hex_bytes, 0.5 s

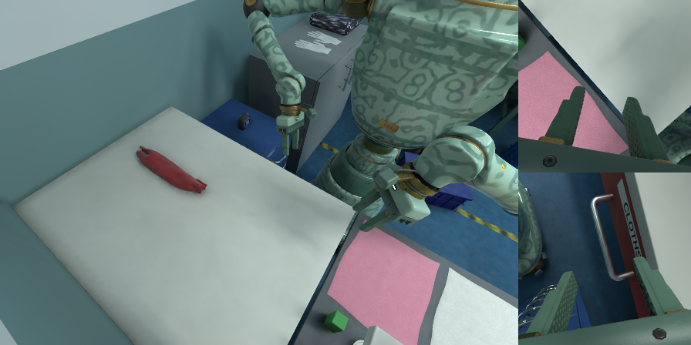R 134 599 566, 9 89 -45, -59 -31 -74, 58. L 247 462 236, -38 92 -8, -2 8 100, 40. Base. Camera 1405, 3 79 61, 100 -4 0

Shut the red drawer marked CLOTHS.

8B599B4EC9A7728A435C9800800800800800800A2F800800800
